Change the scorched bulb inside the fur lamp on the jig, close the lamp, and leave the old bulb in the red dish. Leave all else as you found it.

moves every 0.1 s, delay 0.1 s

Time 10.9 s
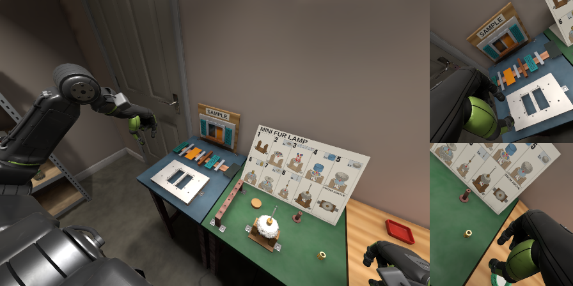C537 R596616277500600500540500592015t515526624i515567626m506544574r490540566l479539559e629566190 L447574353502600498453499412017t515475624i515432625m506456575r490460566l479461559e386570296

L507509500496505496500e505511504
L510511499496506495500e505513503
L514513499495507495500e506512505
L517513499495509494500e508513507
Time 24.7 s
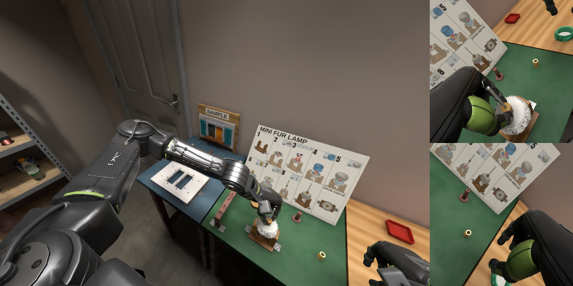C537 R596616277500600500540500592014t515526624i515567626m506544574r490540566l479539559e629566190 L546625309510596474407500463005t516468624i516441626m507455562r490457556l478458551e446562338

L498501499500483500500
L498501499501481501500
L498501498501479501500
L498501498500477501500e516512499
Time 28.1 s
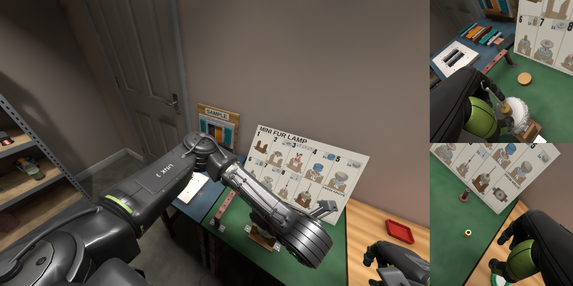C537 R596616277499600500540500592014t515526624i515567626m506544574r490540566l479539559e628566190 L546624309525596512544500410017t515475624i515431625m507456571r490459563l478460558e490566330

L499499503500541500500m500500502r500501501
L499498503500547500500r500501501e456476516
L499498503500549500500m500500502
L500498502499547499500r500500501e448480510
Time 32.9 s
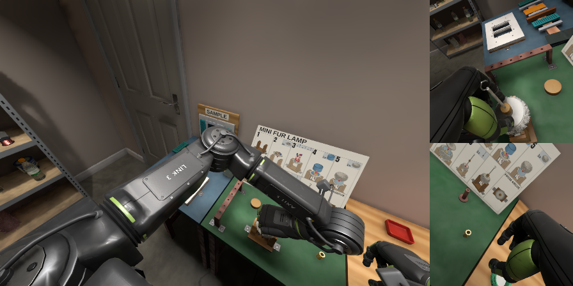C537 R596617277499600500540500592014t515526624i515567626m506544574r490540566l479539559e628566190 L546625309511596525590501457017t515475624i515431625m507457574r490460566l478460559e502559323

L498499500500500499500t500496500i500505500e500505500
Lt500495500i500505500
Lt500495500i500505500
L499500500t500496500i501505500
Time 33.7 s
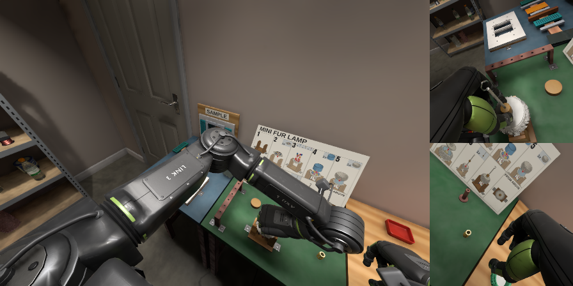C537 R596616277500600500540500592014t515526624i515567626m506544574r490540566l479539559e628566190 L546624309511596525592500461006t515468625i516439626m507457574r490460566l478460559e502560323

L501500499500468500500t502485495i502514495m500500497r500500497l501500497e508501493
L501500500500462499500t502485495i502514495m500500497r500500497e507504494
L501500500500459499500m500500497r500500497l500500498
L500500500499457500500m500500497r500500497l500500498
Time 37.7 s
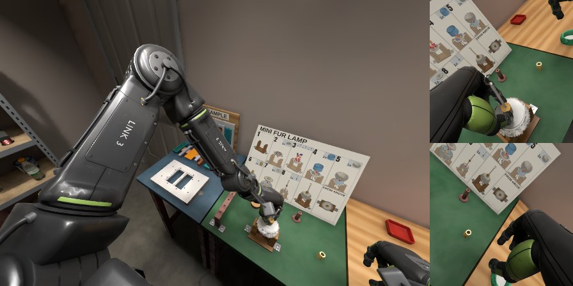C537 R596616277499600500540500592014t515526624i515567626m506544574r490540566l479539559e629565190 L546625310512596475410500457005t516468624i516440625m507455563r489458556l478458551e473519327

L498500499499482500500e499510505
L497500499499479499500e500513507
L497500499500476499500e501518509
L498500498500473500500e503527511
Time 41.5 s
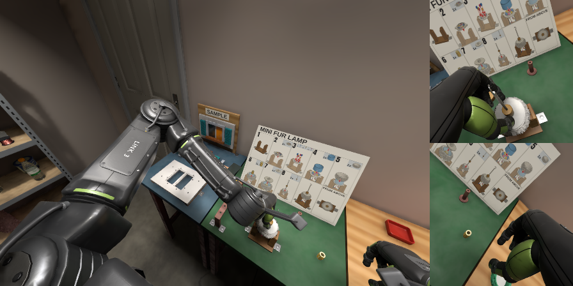C537 R596617277500600500540500592014t515526624i515567626m506544574r490540566l479539559e629566190 L546625309522596484442500418017t515475625i516431626m506457574r490459566l478461559e463547338

L500498501500527500500
L500499501500524500500
L501499501500521500500e502481496
L501498500500519499500
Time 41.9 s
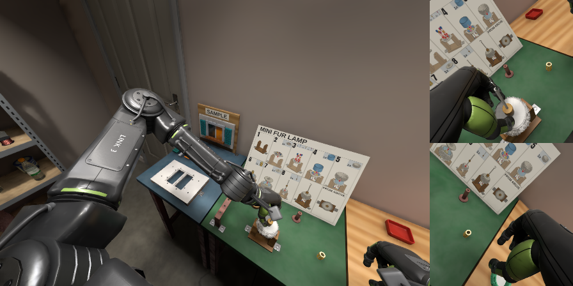C537 R596617277500600500540500592014t515526624i515567626m506544574r490540566l479539559e629565190 L546624309514596477413500450017t515475625i516431626m506457574r490459566l478461559e456541337

L501498499500518499500
L500498498500518500500
L501498499500518500500
L502498500500516499500
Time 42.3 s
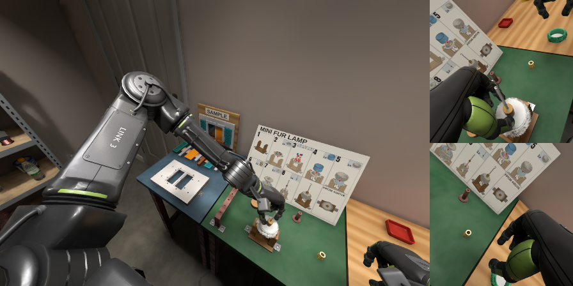C537 R596616277500600500540500592014t515526624i515567626m506544574r490540566l479539559e629565190 L546624309507596474403500476017t515475625i516431626m506457574r490459566l478461559e462530334

L502497500500513499500e520485489
L499498499500510500500
L496500499500509501500i499500500e505500499
L498500500500509500500e504501500
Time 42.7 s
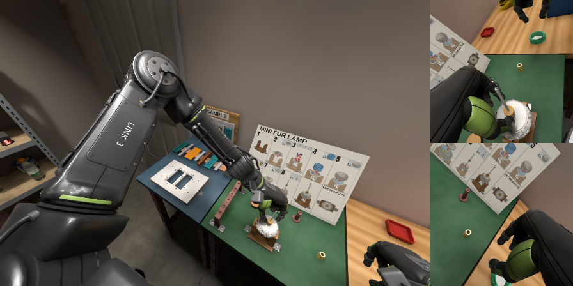C537 R596616277499600500540500592014t515526624i515567626m506544574r490540566l479539559e628565190 L547624310502596473400501496017t515475625i516431626m506457574r490459566l478461559e471522329

L500499499500512500500
L500499498500517500500e510503499
L501499499501521500500e508509502
L500500499500524500500
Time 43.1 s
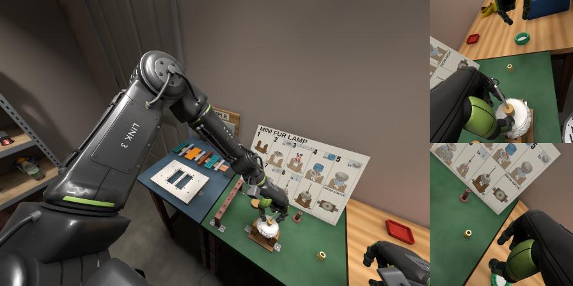C537 R596616277500600500540500592014t515526624i515567626m506544574r490540566l479539559e629565190 L546624309496596473401500516017t515475625i515431626m506457574r490459566l478461559e474522328

L500499499500529500500e509520506
L500499499500533499500e509526508
L499500499501538500500e513534508
L499500497501544500500e518542506
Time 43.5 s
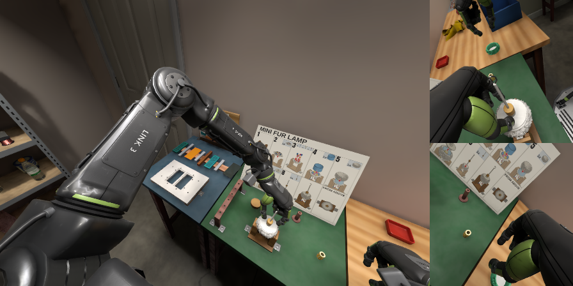C537 R596616277500600500540500592014t515526624i515567626m506544574r490540566l479539559e629565190 L547624309485596477417501556017t515475625i515431626m506457574r490459566l478461559e477530331

L499500497501548501500e525545500
L498500497501551501500e536538491
L498500496501553501500
L497499495501554501500e540522479
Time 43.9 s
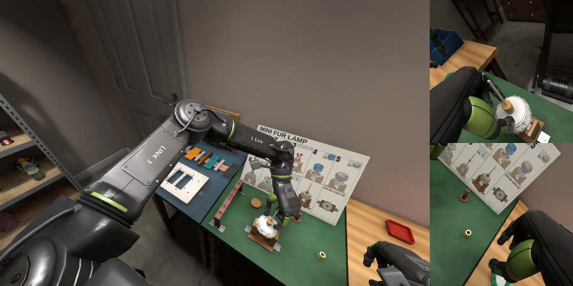C537 R596616277500600500540500592014t515526624i515567626m506544574r490540566l479539559e629565189 L547624309474596493474500597017t515475625i515431626m506457574r490459566l478461559e488548330

L496499495500554501500e532528482
Re500501500 L495500496500554501500e525529483
L495500497501555501500e520527484
L495499497501555500500e512518489
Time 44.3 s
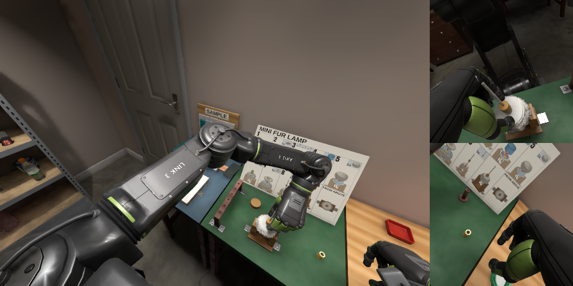C537 R596616277499600500540500592014t515526624i515567626m506544574r490540566l479539559e628566190 L546624309477596514552500585017t515475625i515431626m506457574r490459566l478461559e502558323

L496499497501555500500e510501492
L496499498501555500500e506488496
L496498499501552500500e500489501
L496499499500548500500e494495505
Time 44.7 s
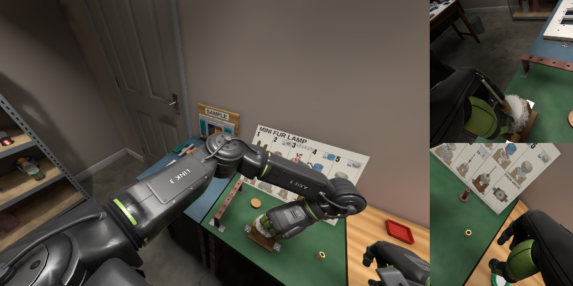C537 R596617277500600500540500592014t515526624i515567626m506544574r490540566l479539559e628566190 L546625309496596527598499519017t515475625i515431626m506457574r490459566l478461559e505561320

L496499500500538501500e494500505
L498498500500525500500e495498504
L498500500500513500500
hold
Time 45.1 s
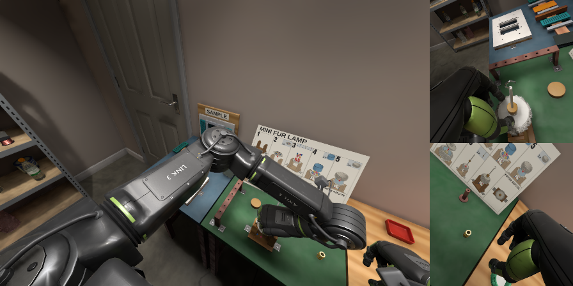C537 R596616277500600500540500592014t515526624i515567626m506544574r490540566l479539559e629566190 L546624309511596525593499462017t515475625i515431626m506457574r490459566l478461559e502559323

L499499499
L499499499500500500500
hold
Lt500502500i500499500
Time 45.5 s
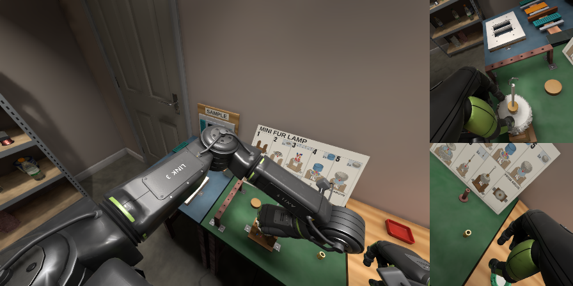C537 R596616277499600500540500592014t515526624i515567626m506544574r490540566l479539559e628566190 L546624309512596525591500458017t515475625i515431626m506457574r490459566l478461559e502558323

L500499501499500501500i500498500
L501499503496499504500
L503499505492499507500i500499500
L505499507490500510500e509497493
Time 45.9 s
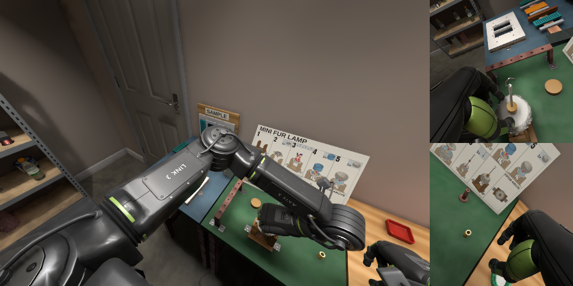C537 R596616277500600500540500592014t515526624i515567626m506544574r490540566l479539559e628566190 L546624309509597522591501458019t515477625i515429626m506457574r490459566l478461559e503558322

L504499507490501510500e511493492
L503498505493500507500e509495493
L501499502496500504500
hold
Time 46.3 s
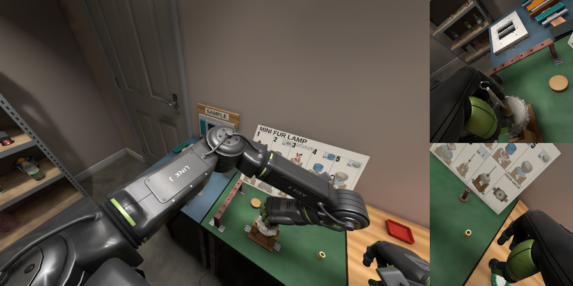C537 R596616277499600500540500592014t515526624i515567626m506544574r490540566l479539559e628566190 L548624312495599509590509458019t515477625i515429626m506456575r490459566l478461559e506557320

hold
hold
Lt500497500i500503500
Lt500494500i500506500
Li500506500
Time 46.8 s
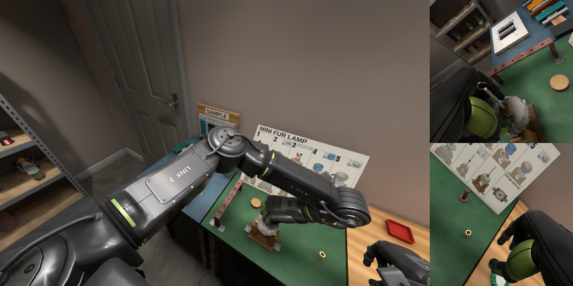C537 R596616277500600500540500592014t515526624i515567626m506544574r490540566l479539559e628566190 L548624312493599508590509458019t515477625i515430626m506456575r490459566l478461559e506557319

Lt500495500i500506500
Lt500495500i501506500
Li501506500
Lt500495500i501507500
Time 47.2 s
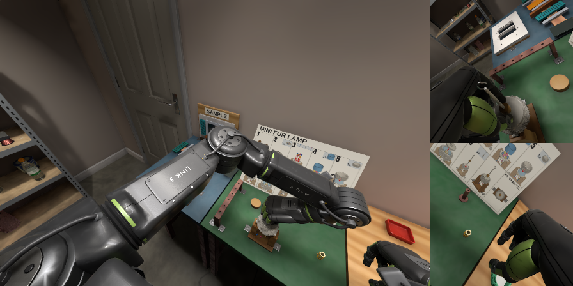C537 R596616277500600500540500592014t515526624i515567626m506544574r490540566l479539559e628566190 L548624312493599508590509458009t515470625i515437626m506457574r490459566l478461559e506557319

Lt500498499i500503499
L498499499t500494498i500506498m500500498r500500499l501500499
L498500498501498499500t500490497i501509496m500500497r500500497l501500497
L497500497503497497500
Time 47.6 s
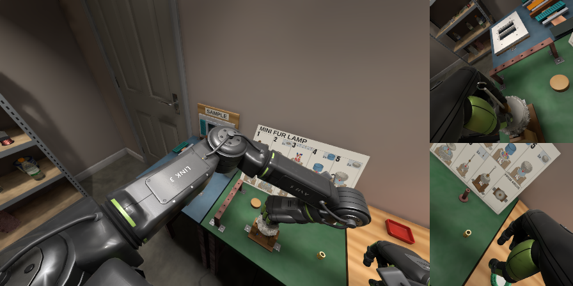C537 R596616277500600500540500592014t515526624i515567626m506544574r490540566l479539559e628566190 L548624312493599508590509458006t515469625i516440626m506456574r490459566l478461559e506557319

L496499497505496496500t501490497m500500497r500500497
L496499497505495496500i501509498m500500497r500500497l501500498
L496499496505495496500m500500497l501499498
L496499496505495496500t501491498m500500497r500500497l500499498
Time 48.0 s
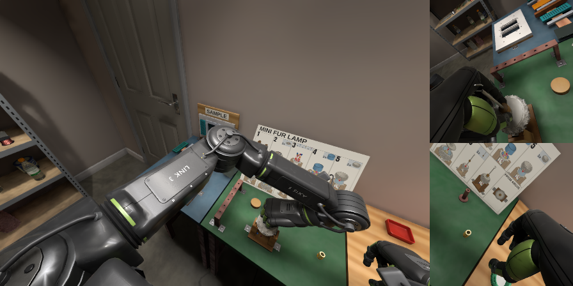C537 R596616277500600500540500592014t515526624i515567626m506544574r490540566l479539559e628566190 L547624311498599514593507464005t515468624i516440625m507456570r490459562l479461556e505557320

L497499496505495496500m500500497r500500497l500500498e498504501
L497500496505495496500e500507500
L496500496505496496500t502490497m500500497r500499497l500499498e497506502
L497499497504498496500
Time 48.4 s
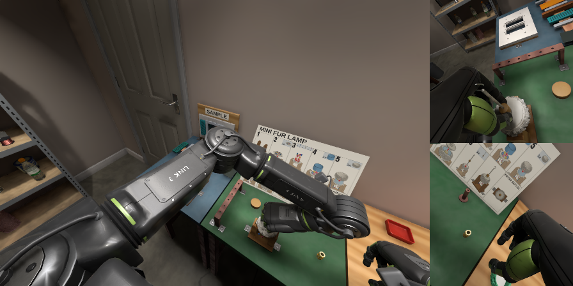C537 R596617277500600500540500592014t515526624i515567626m506544574r490540566l479539559e628566190 L547625310503598521596504471005t514468624i516440626m507456567r490460559l479460553e505559321

L497499498503499497500
L498498498502500498500m500499497r500499499l500499499
L498499499
L498499499501500499500
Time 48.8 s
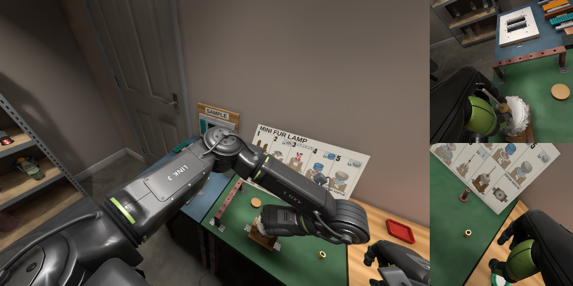C537 R596616277500600500540500592014t515526624i515567626m506544574r490540566l479539559e628566190 L546624309507596526596501473005t515468624i515440626m507456565r490458557l478459552e504558321

Lr499499499
L499499500
hold
hold
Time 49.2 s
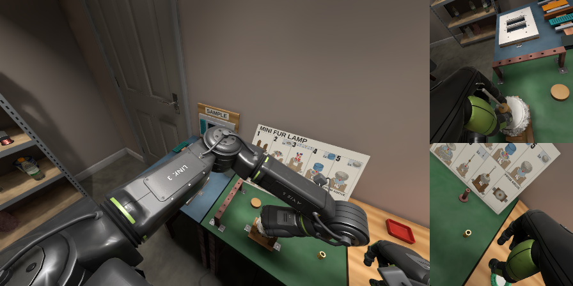C537 R596616277500600500540500592014t515526624i515567626m506544574r490540566l479539559e628566190 L546624309507596527596500473006t515468624i515440626m507455563r490457556l478458551e504558321

L499500499500498500500
L499500499500495500500
L499501499500494500500
L499501499500495500500
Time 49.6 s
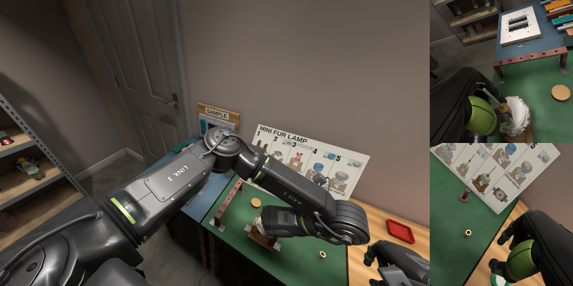C537 R596616277500600500540500592014t515526624i515567626m506544574r490540566l479539559e628566190 L546624309506596527597500476006t515468624i515440626m507455563r489457556l478458551e504559321

hold
L499500499499499499500
hold
L499500499500500500500
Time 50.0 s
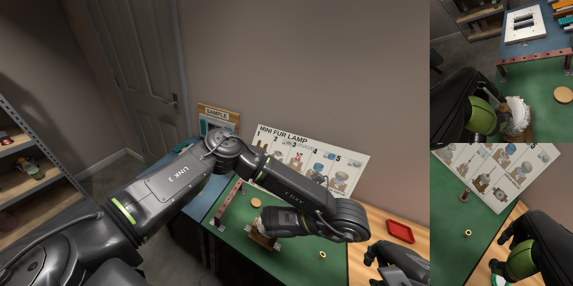C537 R596616277500600500540500592014t515526624i515567626m506544574r490540566l479539559e628566190 L546624309505596527598500481005t515468624i515440626m507455563r489457556l478458551e504559321

L499500499500499500500t501490497i502511496
L499500499500495500500t502486496i503515495
L499500500500489500500i503515494
L500500500500479500500e504503496
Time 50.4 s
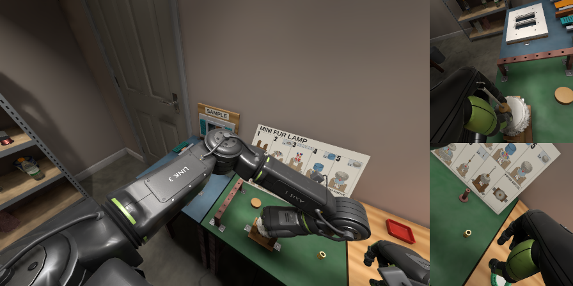C537 R596616277500600500540500592014t515526624i515567626m506544574r490540566l479539559e628565190 L546624309504596527599500485005t515468624i516440626m507455563r489457556l478458551e505560321

L500500500500471500500
L501500500500465500500
L500500500500461500500t502485496
L500500500500460499500
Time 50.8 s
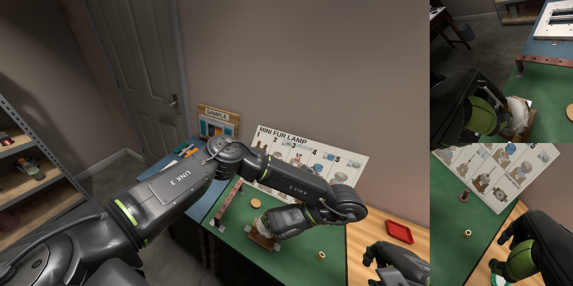C537 R596617277499600500540500592014t515526624i515567626m506544574r490540566l479539559e628566190 L546626309493596527597500525005t515468624i517440625m507455563r489457556l478458551e506563320

L500500501500460499500
L500500501500460500500
L500500502500460500500
L500500502500460500500
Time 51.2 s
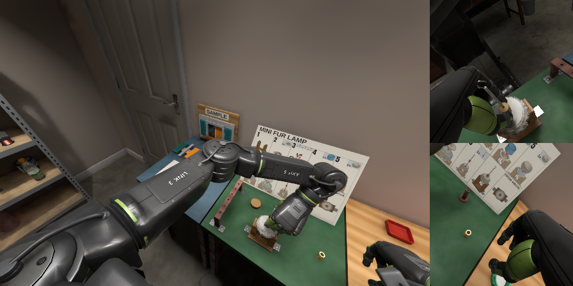C537 R596617277500600500540500592014t515526624i515567626m506544574r490540566l479539559e628566190 L546626309479596518565500576005t516468624i517441625m507455563r489457556l478458551e503567321

L499500502500460499500
L499500503500460499500
L499500503500460500500
L498500503500460500500
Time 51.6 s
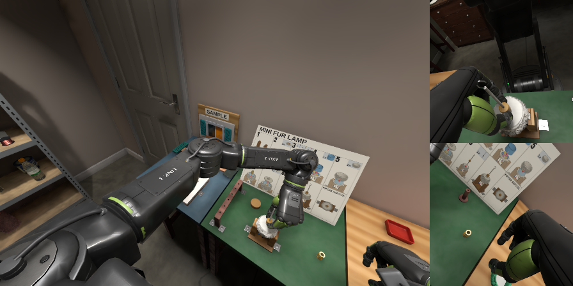C537 R596617277500600500540500592014t515526624i515567626m506544574r490540566l479539559e628566190 L547626309473596503510500599005t516467624i517440625m507455563r489457556l478458551e492570328

L498500503500460499500e459500517
L497500503500461499500
L497500503500462500500
L497500502500464500500
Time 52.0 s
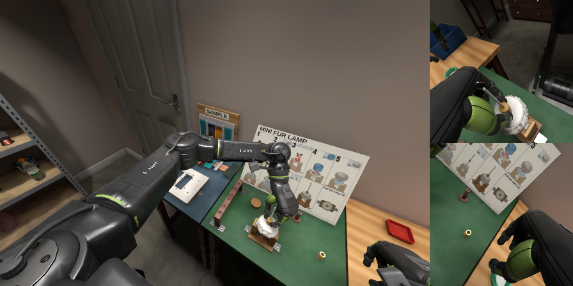C537 R596616277499600500540500592014t515526624i515567626m506544574r490540566l479539559e629566190 L547625309476596487452500588005t516467624i517440625m507455563r489457556l478458551e475570335

L496500502500467499500
L496500502501471499500
L497500501501476500500
L498500500500484500500
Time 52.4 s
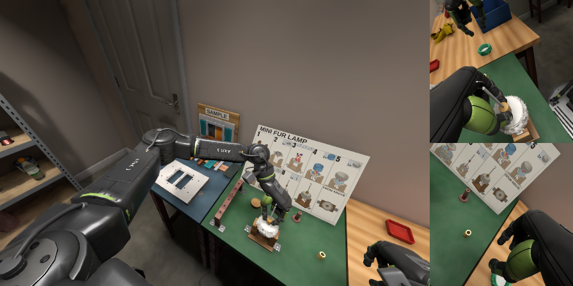C537 R596616277500600500540500592014t515526624i515567626m506544574r490540566l479539559e629566190 L547625310485596476416500554005t516467624i517440626m507455563r489457556l478458551e460569337

L498500500500491499500
L498500500500496499500
hold
hold
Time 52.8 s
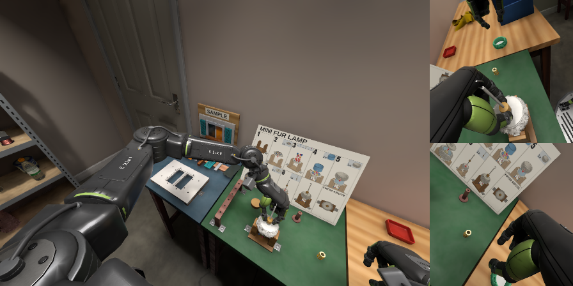C537 R596616277500600500540500592014t515526624i515567626m506544574r490540566l479539559e629566190 L547625310490596474408501539005t516467624i517440626m507455563r489457556l478458551e455567338

Lt501493498i501508498
Lt500499500i500500501
Lt500502500i500498500
Lt500504500i500496499
Lt500510500i500491499m500500502r500501502l500501501
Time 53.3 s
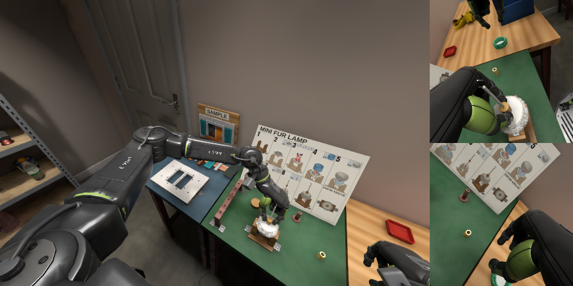C537 R596616277500600500540500592014t515526624i515567626m506544574r490540566l479539559e629566190 L547625310490596474408501539007t516469625i517438626m507455563r489457556l478458551e455567338

Li499490499m500501507r500501504l501502505
Lt499506500i498493500m500502508l500501503
Li498498500m500501508r500501506l501502505
Lm499500505l501501504
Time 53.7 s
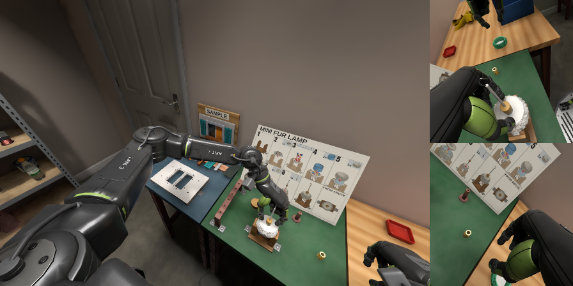C537 R596616277500600500540500592014t515526624i515567626m506544574r490540566l479539559e629566190 L547625309490596474408501539020t515477625i515428625m507457570r490458560l478460555e455567338

Li500501500r500501505
Lm500500502r500500502
L499497500r500500502l500500501
L499496500m500500501l500500501
